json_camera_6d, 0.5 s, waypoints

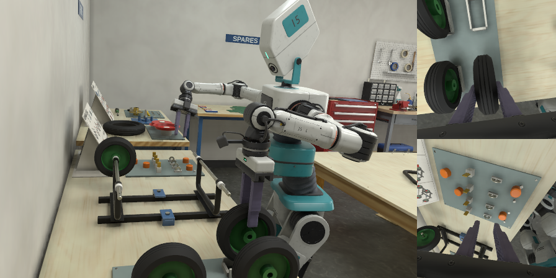R -137 -26 1782, -10 92 -37, 90 25 36, 34. L 101 197 920, -7 97 22, -28 -23 93, 44. Base. Camera 533, 8 -97 -22
{"right": {"position": [-0.137, -0.026, 1.782], "rotation": [-0.423, 0.299, 0.856, 0.900, 0.246, 0.359], "gripper": 0.034}, "left": {"position": [0.101, 0.197, 0.920], "rotation": [-0.958, -0.008, -0.286, -0.277, -0.229, 0.933], "gripper": 0.044}, "base": [0.000, 0.000, 0.000]}

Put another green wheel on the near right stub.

{"right": {"position": [-0.137, -0.026, 1.782], "rotation": [-0.423, 0.300, 0.855, 0.900, 0.246, 0.359], "gripper": 0.034}, "left": {"position": [-0.011, 0.092, 1.044], "rotation": [-0.955, -0.219, -0.198, -0.157, -0.192, 0.969], "gripper": 0.034}, "base": [0.000, 0.000, 0.000]}
